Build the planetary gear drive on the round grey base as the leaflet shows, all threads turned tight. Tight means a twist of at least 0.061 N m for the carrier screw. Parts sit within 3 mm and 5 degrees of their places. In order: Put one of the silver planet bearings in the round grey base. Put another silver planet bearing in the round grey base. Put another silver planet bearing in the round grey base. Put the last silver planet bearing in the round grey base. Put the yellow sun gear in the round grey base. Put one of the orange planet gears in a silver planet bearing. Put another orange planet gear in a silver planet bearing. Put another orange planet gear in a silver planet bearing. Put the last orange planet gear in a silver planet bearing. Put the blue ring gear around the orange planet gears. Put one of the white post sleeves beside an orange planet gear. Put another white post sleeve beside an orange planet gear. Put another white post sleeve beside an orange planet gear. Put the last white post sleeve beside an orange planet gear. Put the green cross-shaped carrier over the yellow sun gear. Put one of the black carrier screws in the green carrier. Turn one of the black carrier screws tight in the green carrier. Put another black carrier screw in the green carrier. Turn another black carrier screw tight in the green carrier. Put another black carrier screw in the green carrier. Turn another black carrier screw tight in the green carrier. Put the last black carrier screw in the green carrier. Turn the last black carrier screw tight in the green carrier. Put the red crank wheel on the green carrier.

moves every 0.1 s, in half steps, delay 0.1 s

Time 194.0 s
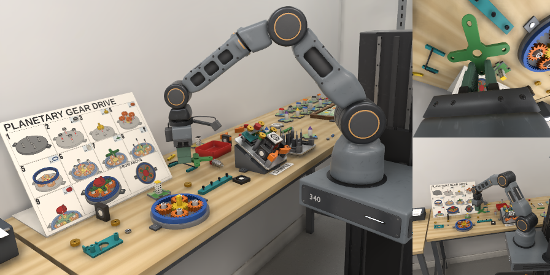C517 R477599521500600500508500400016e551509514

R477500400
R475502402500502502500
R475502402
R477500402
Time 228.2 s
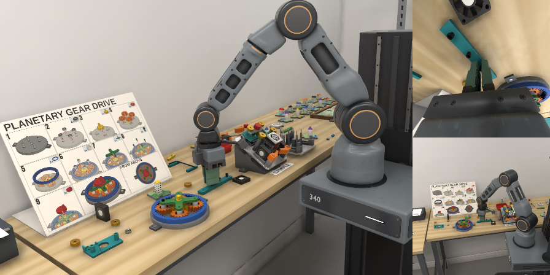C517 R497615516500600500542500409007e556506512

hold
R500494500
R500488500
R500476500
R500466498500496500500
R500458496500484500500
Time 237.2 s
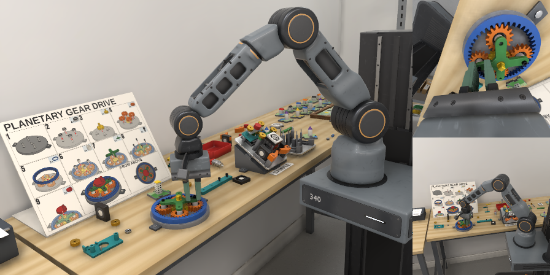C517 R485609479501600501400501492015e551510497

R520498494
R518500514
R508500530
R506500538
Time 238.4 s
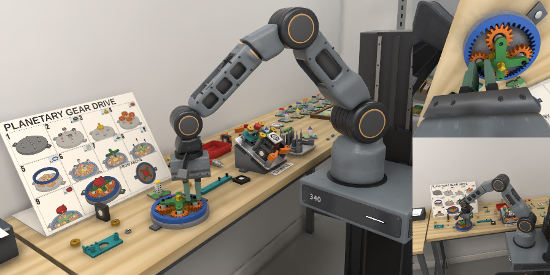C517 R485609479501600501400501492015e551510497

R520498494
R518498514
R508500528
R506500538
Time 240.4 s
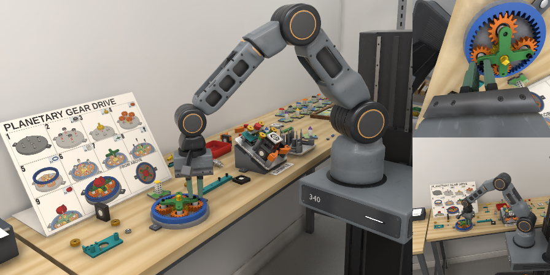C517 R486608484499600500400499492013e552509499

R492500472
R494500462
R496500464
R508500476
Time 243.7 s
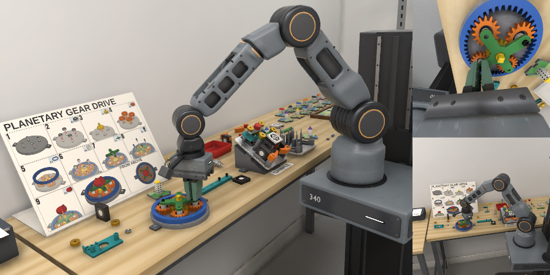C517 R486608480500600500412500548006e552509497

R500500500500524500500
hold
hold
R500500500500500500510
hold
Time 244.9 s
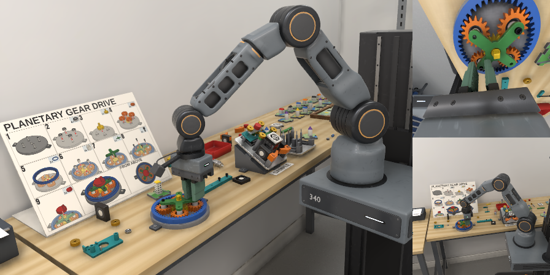C517 R486608480500600500423500564016e552509497

R500500500500420500500
R500500500500406500500
R500500500500406500500
R500500500500404500500
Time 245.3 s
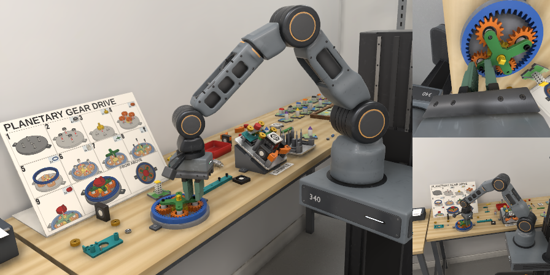C517 R486608480500600500402500522016e552509497

R500500500500404500500
R500500500500404500500
R500500500500404500500
R500500500500406500500
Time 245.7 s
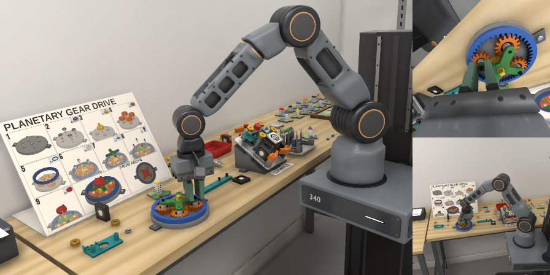C517 R486608480500600500413500452016e552509497

R500500500500412500500
R500500500500444500500
hold
hold
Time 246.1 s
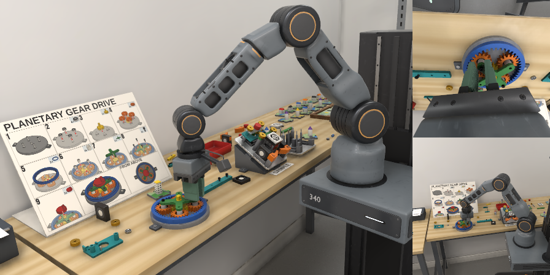C517 R486608480500600500455499411016e552509497

hold
R500486500
R500472502500498500500
R504460512500486500500
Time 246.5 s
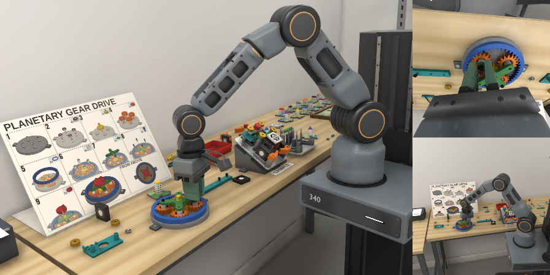C517 R486607480500600500455500410016e553509497

R510458526500474500500
R516472544500470498500
R523490558500468498500
R525498562500466500500
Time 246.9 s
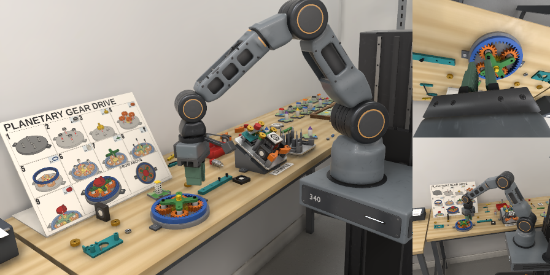C517 R488600486500600499470499405016e558505500

R525498564502466500500
R525500564502466500500
R525500564500466500500
R525500564500466500500
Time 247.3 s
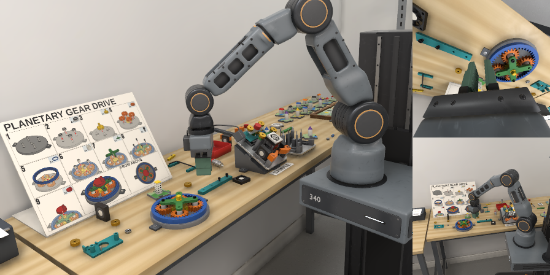C517 R494600499500600500496500400016e563502506

R525500562502466500500
R525500562502466498500
R525502562500466498500
R523516556500466500500
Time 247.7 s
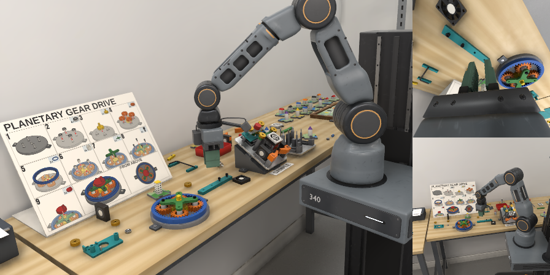C517 R499600513500600500521500402016e567500510

R516528544500470500500
R510530526500478500500
R504526510502488500500
R502516502
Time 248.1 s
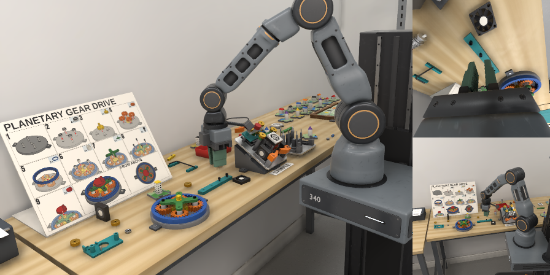C517 R503604523500600499542499409016e566500513

hold
R500500500500500500500
hold
R500502500
R500516498
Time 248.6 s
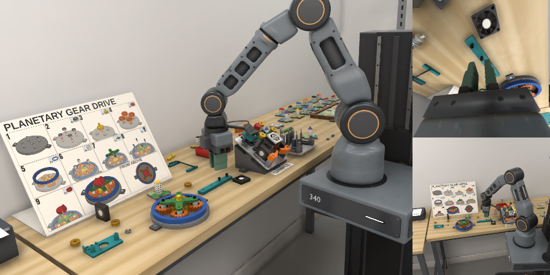C517 R503606523500600500544500410016e565501514

R500530498
R500536500
R500534500
R500524500
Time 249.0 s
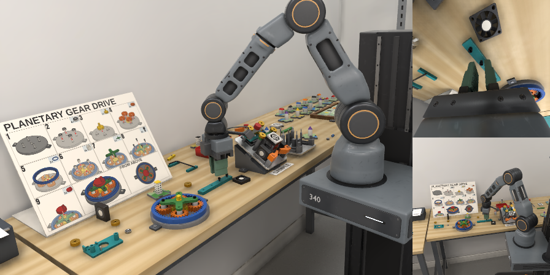C517 R503612523500600500544500410016e562503514

R500510500
hold
hold
R500500500500500500484
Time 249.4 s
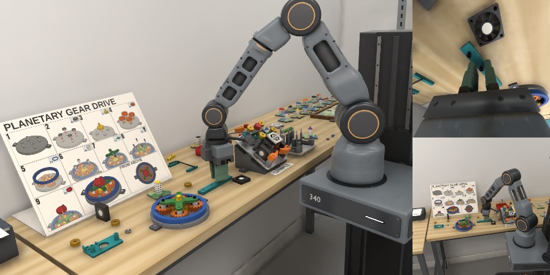C517 R503615523500600500544500410016e560504514

hold
hold
hold
hold
hold
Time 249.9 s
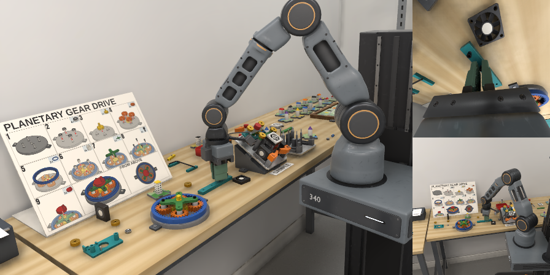C517 R503615523500600500544500410007e560504514

hold
R500502500
hold
hold
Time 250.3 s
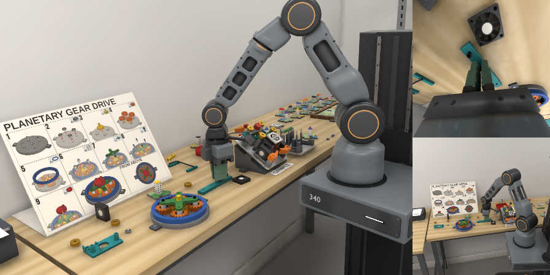C517 R503615523500600500544500410006e560504514

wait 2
R500494500
R500488500
R500476500
R500464500500498500500
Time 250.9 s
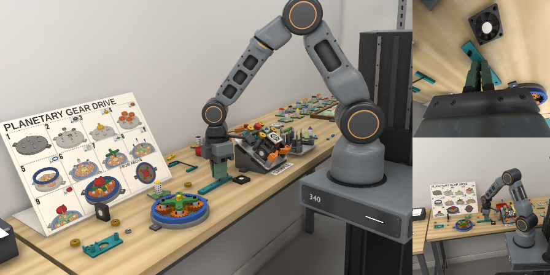C517 R503613523500600500544500410006e561503514

R498452496500486500500
R494444490500472500500
R488446478500466500500
R484454466500464500500
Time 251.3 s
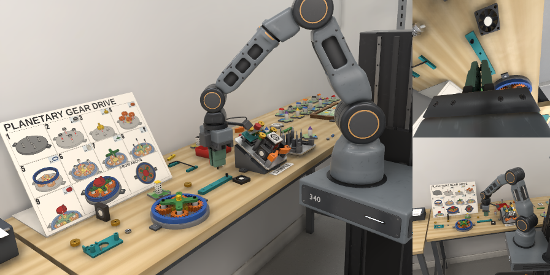C517 R502602521500600500556500417006e567500513

R478468454500464500500
R473482446500466500500
R471494444500466500500
R469500442500466500500
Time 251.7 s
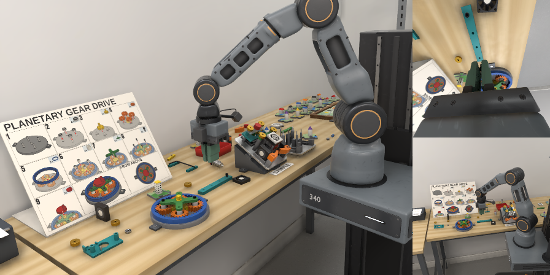C517 R497596511500600501576501435006e568500510

R471500442498466500500
R471500442498464500500
R471500444500464500500
R471502442500466500500
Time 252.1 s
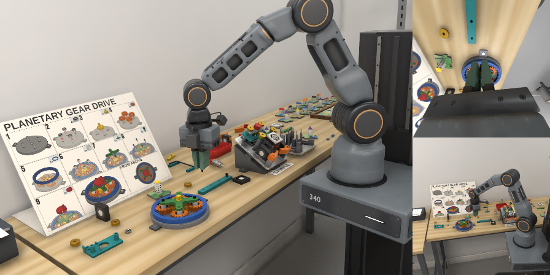C517 R491596498500600500591500458006e563502506

R471502442500466500500
R471500442500466500500
R471500444498464500500
R471500444498464500500
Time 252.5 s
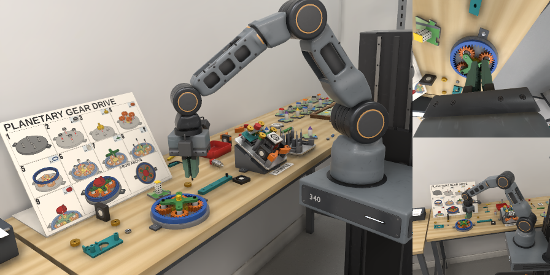C517 R485596486500600501598500483006e557505501

R471502444500466500500
R473504444500466500500
R477518452500466500500
R482532462498470500500
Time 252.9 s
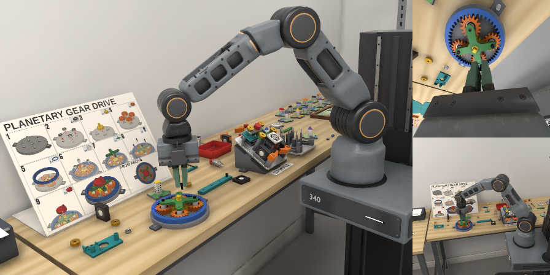C517 R479597474500600500600500510006e552510496

R490536478498478500500
R496528492500488500500
R500514500
R500504500
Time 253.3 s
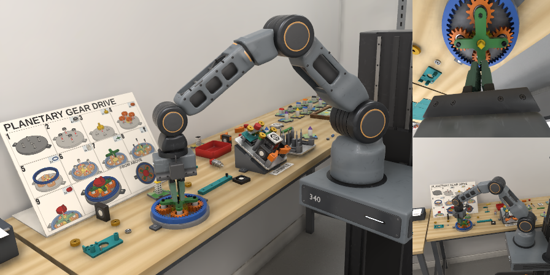C517 R477604470501600500597499523006e547514493

hold
hold
R500502500
R500504500500500502500
R502508500
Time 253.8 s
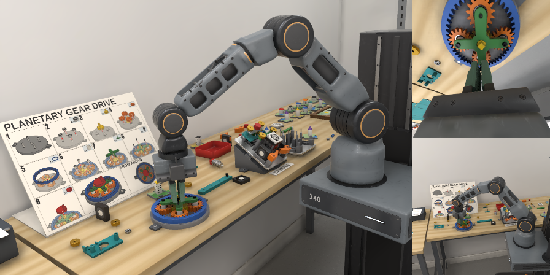C517 R477604470500600500597500523006e547514493

R502508498
R500510498
R498510500
R500510502
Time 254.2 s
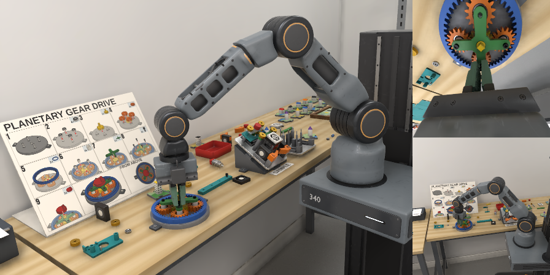C517 R477606469500600500597500523006e547515492

R500510500
R500508500
hold
hold
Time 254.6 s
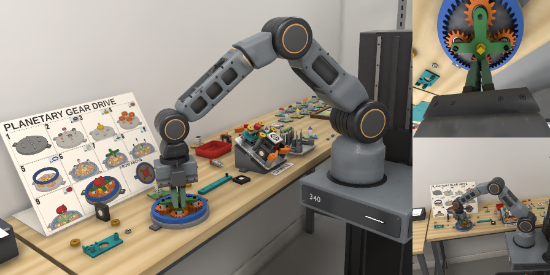C517 R477607470499600500597500523006e546515492

R500504498500544500500
R500504498500588500500
R500504498498604500500
R500504498498606500500
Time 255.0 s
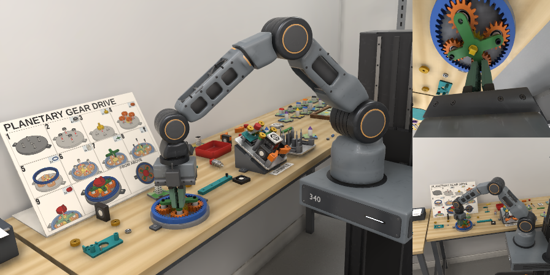C517 R477607470500600500598500482006e546515492

R498504498500608500500
R498504500500608500500
R498504500500608502500
R498504500500608502500
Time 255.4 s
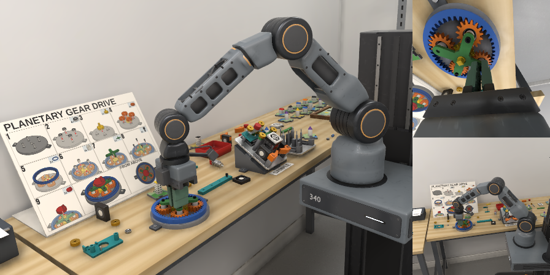C517 R477607470500600500556500417006e546515492

R498504500500608500500
R498504500498608500500
R498504500500608502500
R498504500500606502500
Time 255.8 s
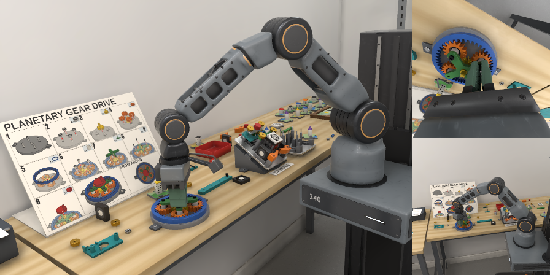C517 R477607469500600500479500402006e546515492

R498504502500606500500
R498504502500608500510
R498504502500608500507
R498504502500594500500
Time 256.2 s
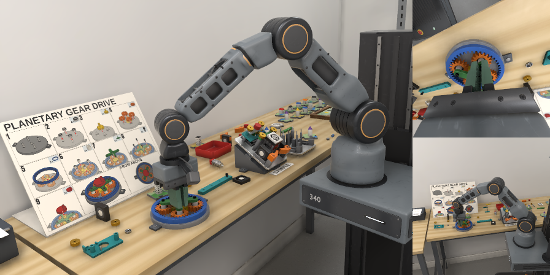C517 R477607469500600500415500447006e546515492

R498504502500522500500
R498504502500446500500
R500502502500410500500
R500498500500404500500
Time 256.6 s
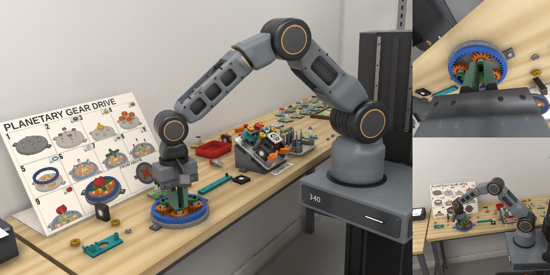C517 R477608470500600500416500446013e546516492

R500498500500404500500
R500500500500402500500
R500500500500402500500
R500500500500410500500
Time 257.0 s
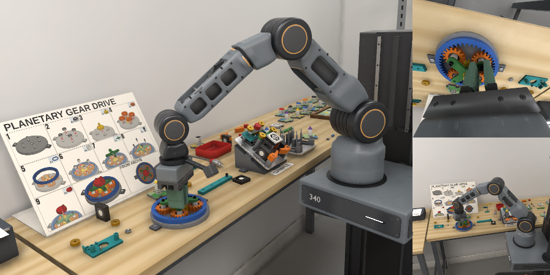C517 R477608470500600500474500404013e546516492

R500500500500444500500
R500500500500480500500
hold
hold
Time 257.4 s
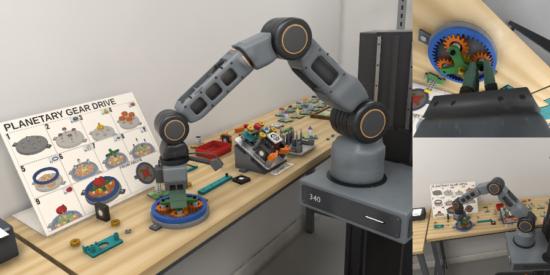C517 R477608470500600500508500400013e546515492

R500500508
R498502514
R484502510
R474502506
R478502492
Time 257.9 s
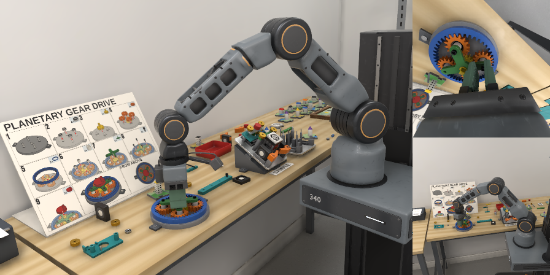C517 R476608470500600499508499400015e545516492

R494500480
R514500482
R528500492
R536500496
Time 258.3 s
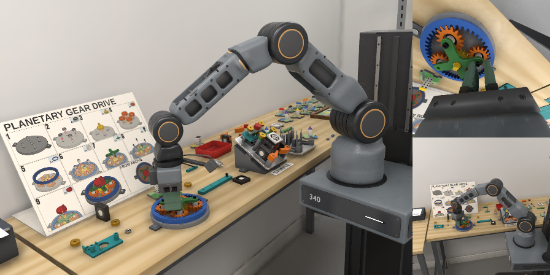C517 R474608468500600500507500400014e544517491

R536500498
R524498510
R508498522
R486500520
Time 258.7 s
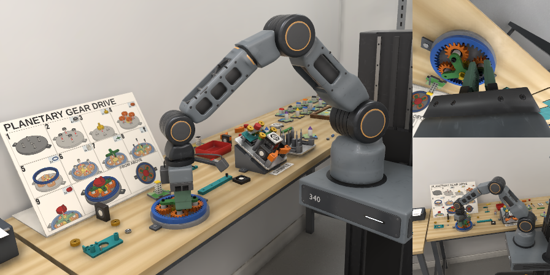C517 R480608469500600500507500400013e548514492

R470502510
R462502506
R462500504
R476500492
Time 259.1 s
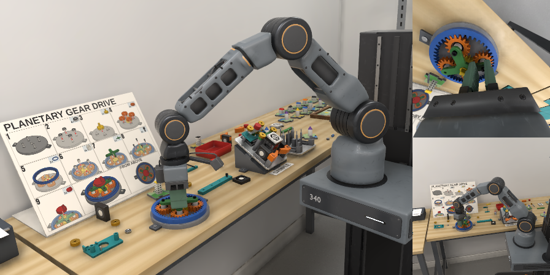C517 R476608470500600499508499400015e545516493

R494500480
R514500482
R530500492
R536498496
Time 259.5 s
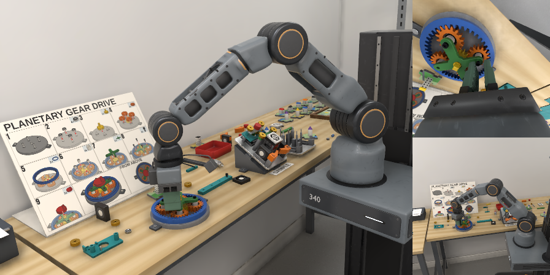C517 R474608468500600500507500400014e544518491

R538500498
R524500510
R506500522
R484500518
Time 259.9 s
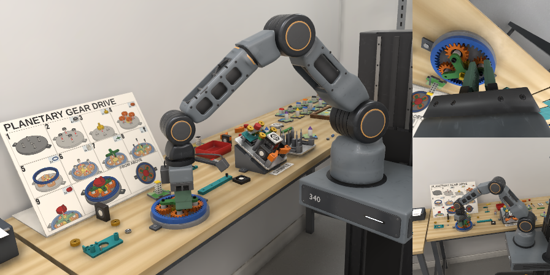C517 R481608469500600500507500400013e548514492

R472500508
R462500506
R462500504
R476500492
